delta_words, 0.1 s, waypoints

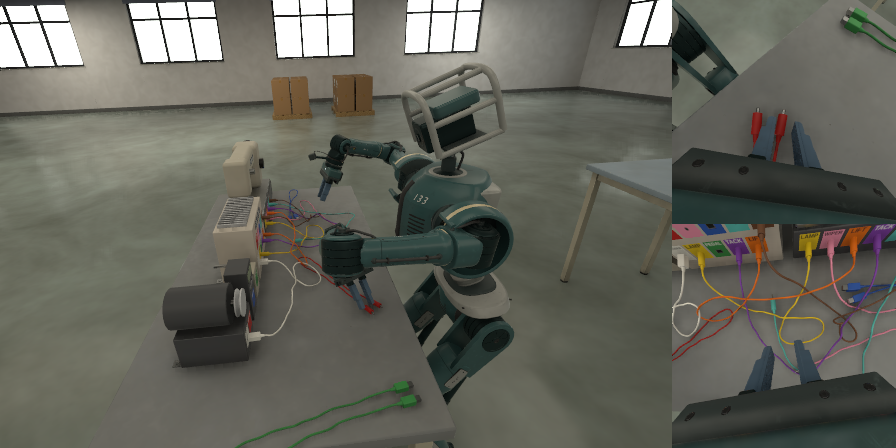R -69 501 1251, -37 92 -11, -27 0 96, 29. L 64 645 788, 37 79 -49, -81 1 -59, 23. Base. Camera 672, -1 45 90, 100 3 0

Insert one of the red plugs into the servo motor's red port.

R away 1 L right 1 down 10 near 3 tipaway 0 close 23 B501500500
